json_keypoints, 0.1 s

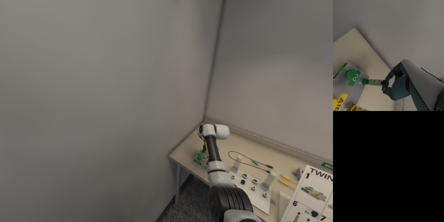R 725 -161 153, 36 -32 -87, 66 75 0, 6, tips 16 31 124, 16 60 125, 7 45 63, -10 43 56, -22 42 51. Base. Camera 84 10 719, 86 12 -49, 14 -99 0
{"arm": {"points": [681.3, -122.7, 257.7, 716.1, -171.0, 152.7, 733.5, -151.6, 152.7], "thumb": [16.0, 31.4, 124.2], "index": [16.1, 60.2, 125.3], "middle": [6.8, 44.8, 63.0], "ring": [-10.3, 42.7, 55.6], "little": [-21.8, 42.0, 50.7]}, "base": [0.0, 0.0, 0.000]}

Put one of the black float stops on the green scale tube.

{"arm": {"points": [681.5, -122.9, 253.7, 718.4, -169.0, 148.7, 731.7, -154.0, 148.7], "thumb": [18.0, 47.6, 119.1], "index": [18.4, 44.8, 119.7], "middle": [6.8, 44.9, 63.0], "ring": [-10.6, 42.2, 56.1], "little": [-21.0, 41.2, 51.3]}, "base": [0.1, -0.1, 0.000]}
